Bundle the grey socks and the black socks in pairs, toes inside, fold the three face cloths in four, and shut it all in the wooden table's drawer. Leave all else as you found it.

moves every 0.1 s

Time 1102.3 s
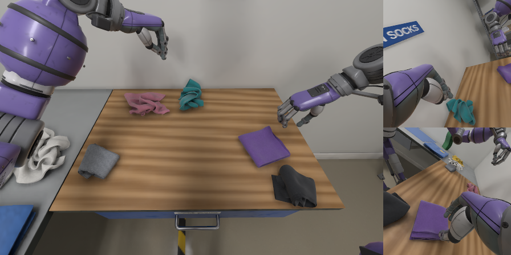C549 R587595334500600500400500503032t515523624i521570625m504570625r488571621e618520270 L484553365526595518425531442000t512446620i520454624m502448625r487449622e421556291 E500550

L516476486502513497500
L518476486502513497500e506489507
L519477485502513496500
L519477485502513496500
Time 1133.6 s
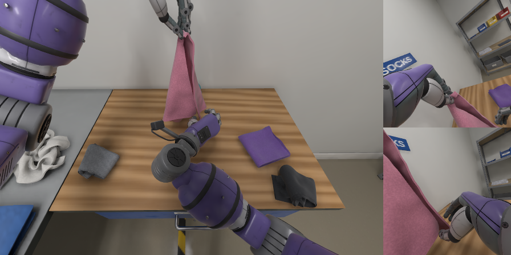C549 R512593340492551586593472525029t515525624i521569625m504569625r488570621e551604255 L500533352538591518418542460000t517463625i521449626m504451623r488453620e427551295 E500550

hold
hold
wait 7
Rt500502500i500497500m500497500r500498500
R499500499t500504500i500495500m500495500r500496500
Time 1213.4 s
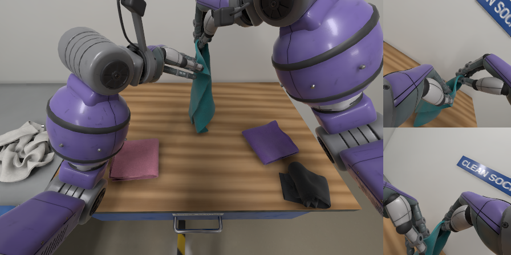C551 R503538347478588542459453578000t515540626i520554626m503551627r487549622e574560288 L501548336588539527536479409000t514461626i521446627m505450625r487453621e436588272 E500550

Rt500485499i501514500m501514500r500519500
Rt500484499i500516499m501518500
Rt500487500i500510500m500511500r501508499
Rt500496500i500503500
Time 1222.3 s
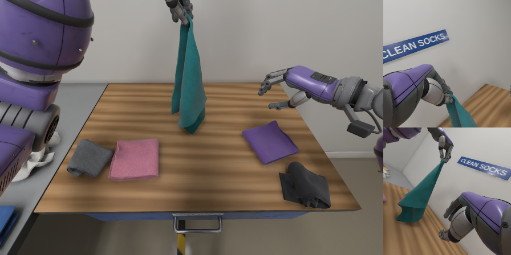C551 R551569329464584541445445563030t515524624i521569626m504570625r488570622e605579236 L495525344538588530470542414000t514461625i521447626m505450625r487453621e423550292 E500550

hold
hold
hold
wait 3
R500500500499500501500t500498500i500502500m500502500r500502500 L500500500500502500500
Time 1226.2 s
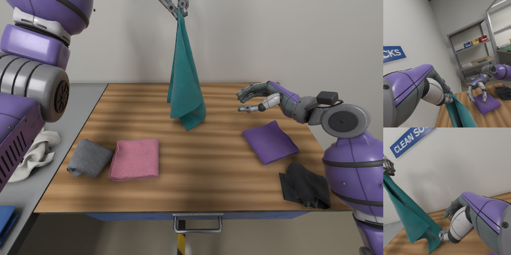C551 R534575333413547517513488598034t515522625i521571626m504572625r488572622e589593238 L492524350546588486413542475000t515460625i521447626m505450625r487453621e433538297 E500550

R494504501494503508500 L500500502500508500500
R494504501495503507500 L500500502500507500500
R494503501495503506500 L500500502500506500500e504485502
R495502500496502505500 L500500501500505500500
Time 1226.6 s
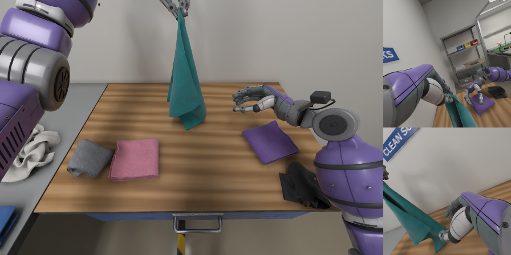C551 R532576334410539517518498598034t515522625i521571626m504572625r488572622e585595237 L492524351545587481411542484000t515460625i521447626m505450625r487453621e436532298 E500550

R497502500497502503500 L499499501500503500500
L500500500500502500500
hold
L500500500
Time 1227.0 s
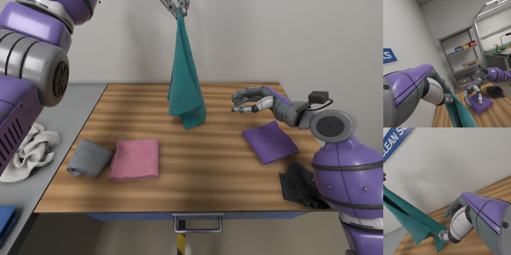C550 R532575338409538518519500598034t515522625i521571626m504572625r488572622e585595241 L493523355544587480411542486000t515460625i521447626m505450625r487453621e438529303 E500550

hold
hold
hold
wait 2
R496500502500499500500t500502500i500498500m500497500r500497500
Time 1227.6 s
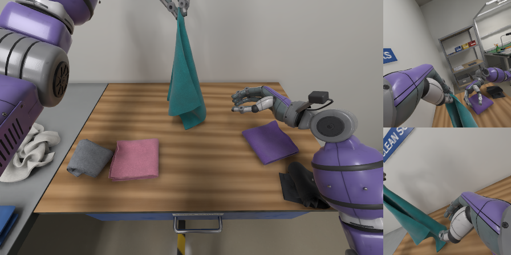C550 R533575338409538518519500598034t515522625i521571626m504572625r488572622e585595241 L493523355544587480411542486000t515460625i521447626m505450625r487453621e438529303 E500550

R492500503499497500500t501505499i500496499m500499499
R488501505498495500500t500502500i500498500m500498500
R485501507498494501500
R482501508497493501500
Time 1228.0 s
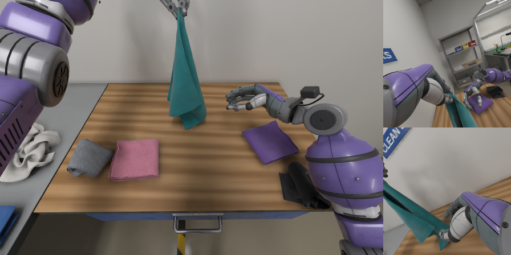C550 R528575340408538511512502599029t515525624i521569626m504569625r488569622e584594246 L493523355544587480410542486000t515460625i521447626m505450625r487453621e438529303 E500550

R481501509497493500500
R480501509497492500500
R480501509497492500500
R481501508497493500500
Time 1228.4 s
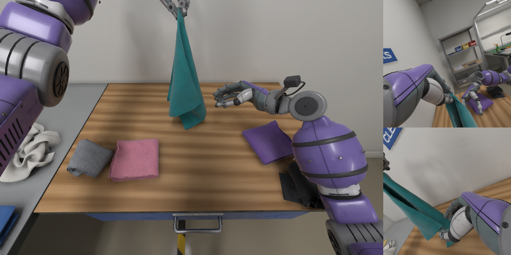C550 R519576343407537498500507600029t515525624i521569626m504569625r488569622e581592256 L493523355544587480410542486000t515460625i521447626m505450625r487453621e438529303 E500550

R483501507497494500500
R487501506498496501500
R491501504499497500500
R495500501
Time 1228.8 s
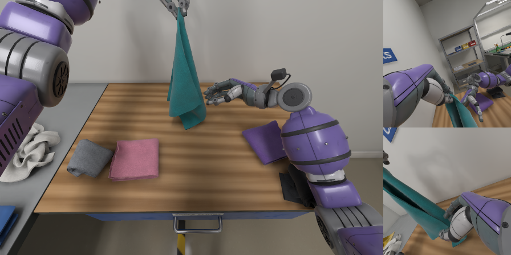C550 R513576346408537490493510599029t515525624i521569626m504569625r488569622e578591261 L493523355544587480410542486000t515460625i521447626m505450625r487453621e438529303 E500550

hold
hold
hold
R498501501
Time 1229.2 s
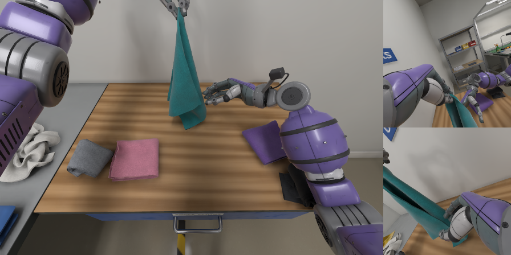C550 R512576346408537490493510599029t515525624i521569626m504569625r488569622e578591262 L493523355544587480411542486000t515460625i521447626m505450625r487453621e438529303 E500550

R496502501
R493504500
R490505500
R488505500
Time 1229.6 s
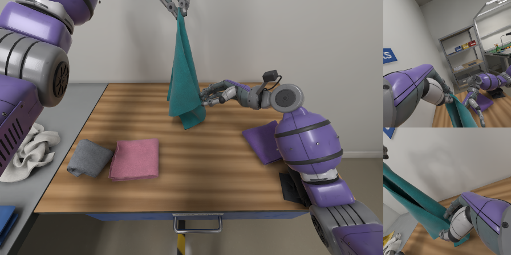C550 R509578346408537490493510599029t515525624i521569626m504569625r488569622e576591262 L493523355544587480410542486000t515460625i521447626m505450625r487453621e438529303 E500550

R487505500
R488506500
R490505500
R492504499
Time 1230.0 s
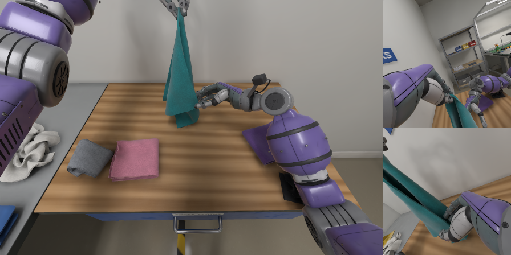C550 R504580346408537490493510599029t515525624i521569626m504569625r488569622e573593262 L493523355544587480410542486000t515460625i521447626m505450625r487453621e438529303 E500550

R494503500
R497501500
R499500500
hold
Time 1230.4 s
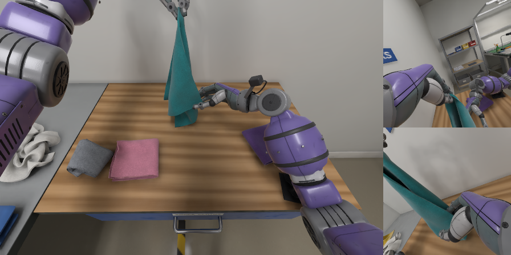C550 R503581346408537490493510599029t515525624i521569626m504569625r488569622e572593262 L493523355544587480411542486000t515460625i521447626m505450625r487453621e438529303 E500550

hold
hold
Rt500502500i500497500m500498500r500497500
Rt500505500i500494500m500495500r500494500
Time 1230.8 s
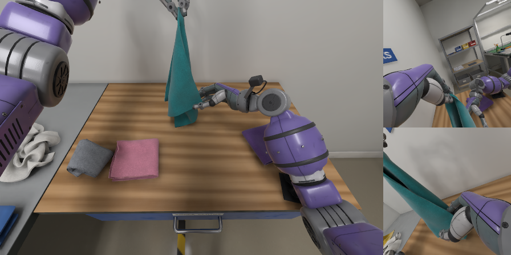C550 R503581346408537490493510599027t515526625i521567626m504568625r488567622e572593262 L493523355544587480411542486000t515460625i521447626m505450625r487453621e438529303 E500550

Rt500505500i500494500m500495500
Rt500505500i500494500m500495500r500494500
Rt500505500i500494500m500495500r500494500
Rt500505500i500494500m500495500r500494500
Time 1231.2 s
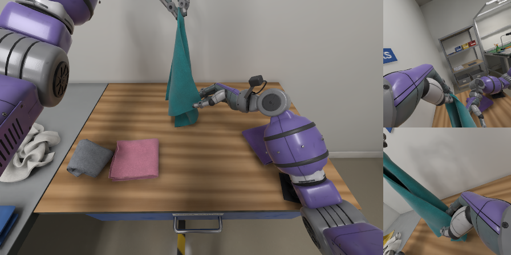C550 R503581346408537490493510599013t515532625i521559626m504561625r488559622e572593262 L493523355544587480411542486000t515460625i521447626m505450625r487453621e438529303 E500550

Rt500505500i500493500m500495500r500494500
Rt500505500i500493500m500495500r500494500
Rt500505500i500493499m500495500r500494500
Rt500505500i500493498m500494500r500494499
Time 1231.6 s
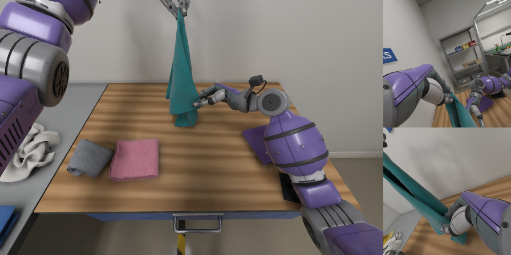C550 R503581346408537490493510599002t515537625i521553626m504555626r488552622e572593262 L493523355544587480411542486000t515460625i521447626m505450625r487453621e438529303 E500550

Rt500506499i500494498m500494499r500494499
Rt500507499m500494499
Rt500504499i500498499r500498500
Rt501513496i499492497m501496498
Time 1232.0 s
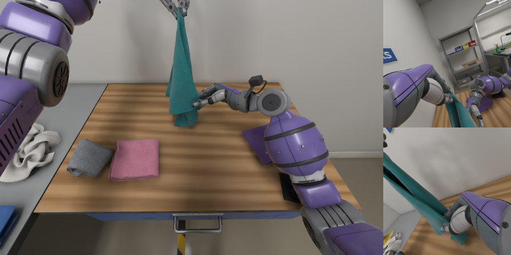C550 R503581346408537490493510599000t515537626i522553626m504551626r488547621e572593262 L493523355544587480411542486000t515460625i521447626m505450625r487453621e438529303 E500550

Rt502523491i498486494m501494496
Rt503530486i498482492m501492495
Rt503530487
hold
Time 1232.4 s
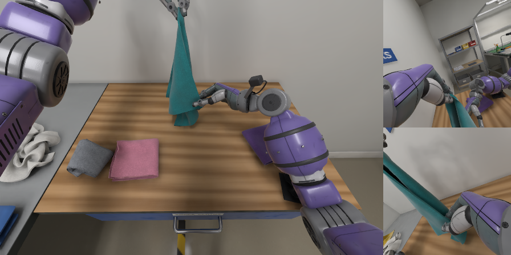C550 R503581346408537490493510599000t514539625i518553626m504552626r488547621e572593262 L493523355544587480411542486000t515460625i521447626m505450625r487453621e438529303 E500550

hold
hold
hold
hold
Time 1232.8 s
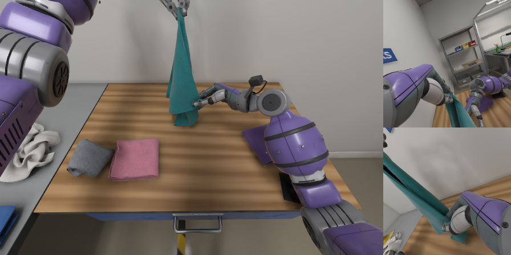C550 R503581346408537490493510599000t514539625i518553626m504552626r488547621e572593262 L493523355544587480411542486000t515460625i521447626m505450625r487453621e438529303 E500550

hold
hold
R503499499501500499500 L499500499500498501500
R505497498502500496500 L497499498500495501500e488507498
R508495496504500493500 L494499497501493501500
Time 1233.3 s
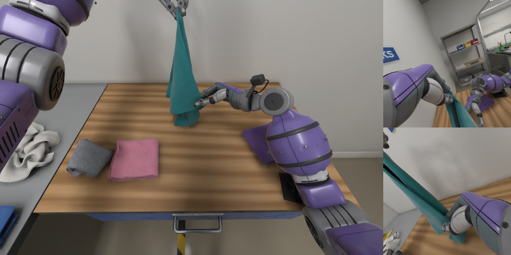C551 R503581341409541491493508599000t514539625i518553626m504552626r488547621e572594258 L491524350544588483411541482000t515460625i521447626m505450625r487453621e434531298 E500550

R511493495505500492500 L492499496501491501500
R514491494506500490500 L491500494501488501500
R515490494506501489500 L490500493501487501500
R516488494507501489500e513493500 L489501493501487501500
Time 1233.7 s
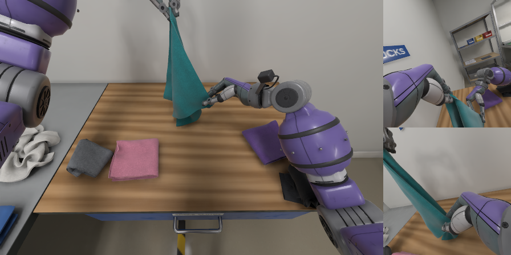C551 R509577338416555496495500600000t514539625i518553626m504552626r488547621e578591257 L486524348545589493415540467000t515460625i521447626m505450625r487453621e425538295 E500550

R516487494507500489500e513492501 L489502493501487501500
R518485494507500489500e515490502 L488504493500487501500
R517485493506500489500 L488505493500487501500
R516484494506500489500 L489506493501487502500
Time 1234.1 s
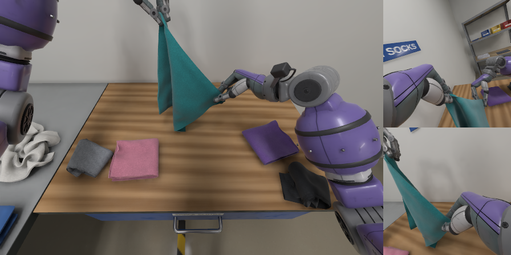C551 R517571336427568503495490599000t514539625i518553626m504552626r488547621e584587258 L481526346543590503422539450000t515460625i521447626m505451625r487453621e416544290 E500550

R516482495506500489500 L489507493501487502500
R515481495506500489500 L490509493501488501500
R515480495507501488500 L491511493501487501500
R513480495507501489500 L492511492500487502500
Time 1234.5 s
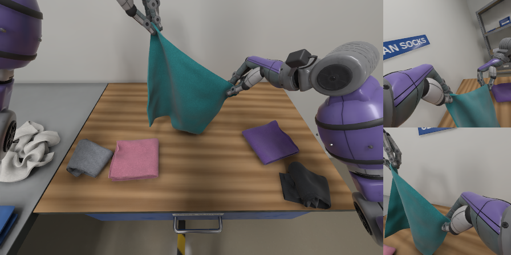C551 R525563334440579511493481598000t514539625i518553626m504552626r488547621e591580260 L477530343540591512433538436000t514460625i521448626m505451624r487453621e408549285 E500550

R512479495506500489500 L494512491500487502500
R511478495506500488500 L495512492501487502500
R509479495507500489500 L496512492501487502500
R508480496507500489500 L497511492501487502500t504471487
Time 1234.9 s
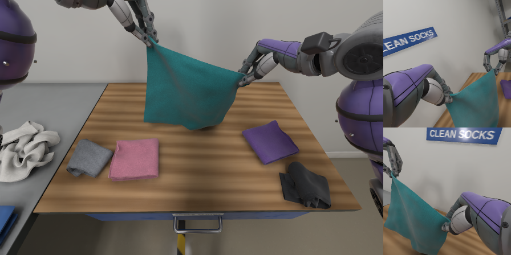C551 R530554332454587520490473596000t514539625i518553626m504552626r488547621e595573264 L475535340534592521446537424000t514460625i521448626m505451624r487453621e403552280 E500550

R507480496506500489500 L499511492501487502500
R505480495506501489500 L500512492500487502500e494501494
R504482496506501489500 L501510492500487502500
R503483496506500490500 L501508493501488502500
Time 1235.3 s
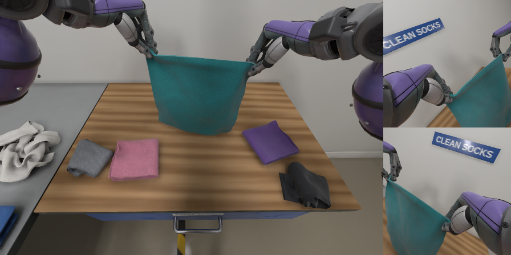C551 R533546331469591528485466593000t514539625i518553626m504552626r488547621e597566268 L474540336526592528461537416000t514460625i521448626m505451624r487453621e400553277 E500550

R503486496505500491500 L502507494501490501500
R501489497504500493500 L503505495501492501500
R500492498503500495500 L502503496500494501500
R500496499502500497500 L501502498500497501500
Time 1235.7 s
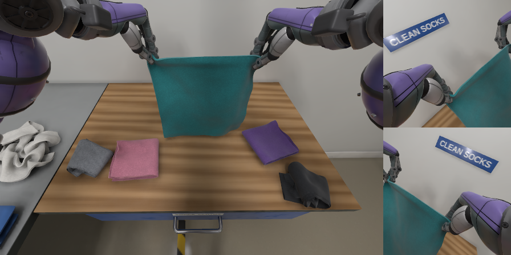C551 R533542330478592534482463591000t514539625i518553626m504552626r488547621e597561271 L475542335522592532470537412000t514460625i521448626m505451624r487453621e401554278 E500550

hold
L500500500
hold
hold
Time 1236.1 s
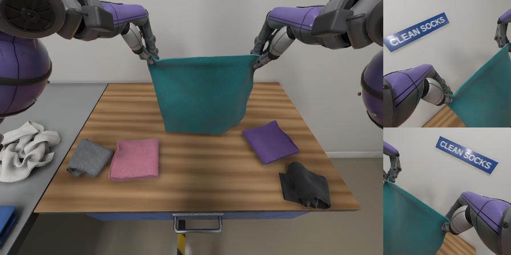C551 R533542330479592534482462591000t514539625i518553626m504552626r488547621e597561271 L475542335522592532470537412000t514460625i521448626m505451624r487453621e402554278 E500550

hold
hold
L500500500500499500500
hold
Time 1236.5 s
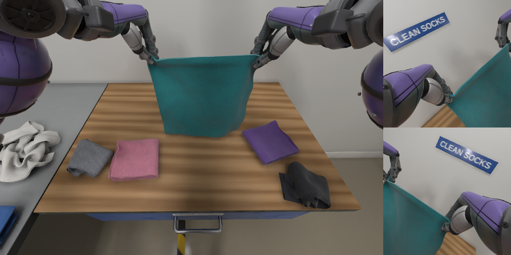C551 R533542330479592534482462591000t514539625i518553626m504552626r488547621e597561271 L475542335521592532471537412000t514460625i521448626m505451624r487453621e402554278 E500550

hold
hold
hold
hold
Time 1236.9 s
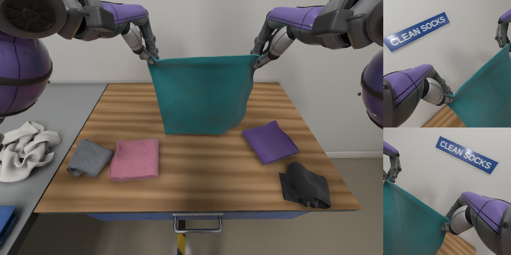C551 R533542330479592534482462591000t514539625i518553626m504552626r488547621e597561271 L475542335521592532471537412000t514460625i521448626m505451624r487453621e402554278 E500550

hold
hold
hold
hold
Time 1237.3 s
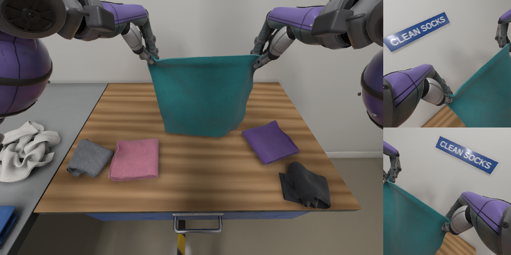C551 R533542330479592534482462591000t514539625i518553626m504552626r488547621e597561271 L475542335521592532471537412000t514460625i521448626m505451624r487453621e402554278 E500550

hold
hold
hold
hold
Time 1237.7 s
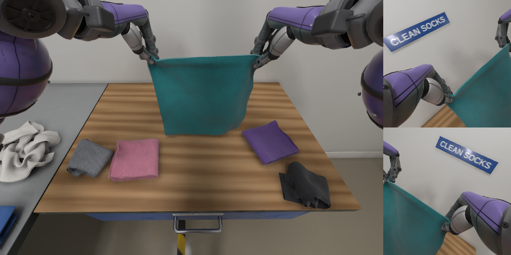C551 R533542330479592534482462591000t514539625i518553626m504552626r488547621e597561271 L475542335521592532471537412000t514460625i521448626m505451624r487453621e402554278 E500550

hold
hold
hold
hold
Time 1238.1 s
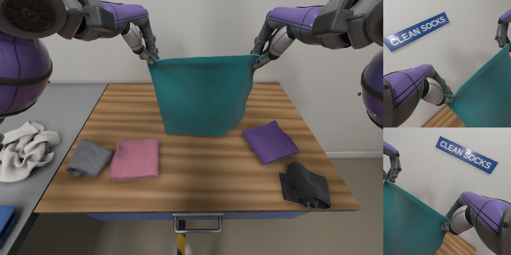C551 R533542330479592534482462591000t514539625i518553626m504552626r488547621e597561271 L475542335521592532471537412000t514460625i521448626m505451624r487453621e402554278 E500550

hold
hold
hold
hold
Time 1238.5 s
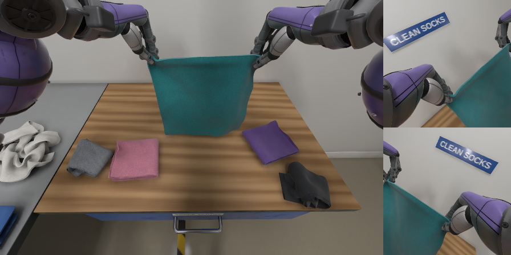C551 R533542330479592534482462591000t514539625i518553626m504552626r488547621e597561271 L475542335521592532471537412000t514460625i521448626m505451624r487453621e402554278 E500550

hold
hold
hold
hold
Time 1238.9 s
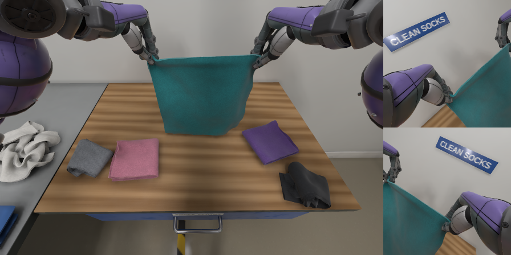C551 R533542330479592534482462591000t514539625i518553626m504552626r488547621e597561271 L475542335521592532471537412000t514460625i521448626m505451624r487453621e402554278 E500550

hold
hold
hold
hold
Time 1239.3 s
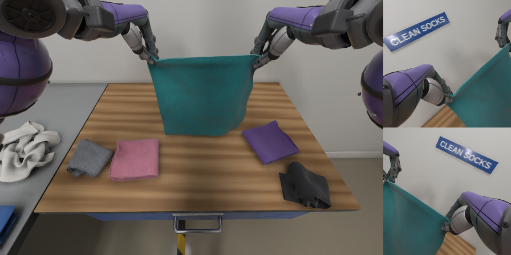C551 R533542330479592534482462591000t514539625i518553626m504552626r488547621e597561271 L475542335521592532471537412000t514460625i521448626m505451624r487453621e402554278 E500550

hold
hold
hold
hold
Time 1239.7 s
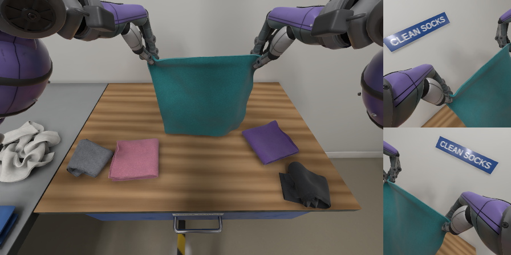C551 R533542330479592534482462591000t514539625i518553626m504552626r488547621e597561271 L475542335521592532471537412000t514460625i521448626m505451624r487453621e402554278 E500550

hold
hold
hold
hold
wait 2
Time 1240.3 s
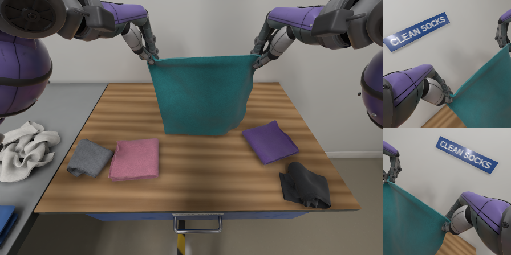C551 R533542330479592534482462591000t514539625i518553626m504552626r488547621e597561271 L475542335521592532471537412000t514460625i521448626m505451624r487453621e402554278 E500550

R500504499500501500500 L500504499
R499509499501502499500 L501509498501499500500
R498513499501503499500 L501514498501498501500
R499516500501503499500 L501517500501497501500
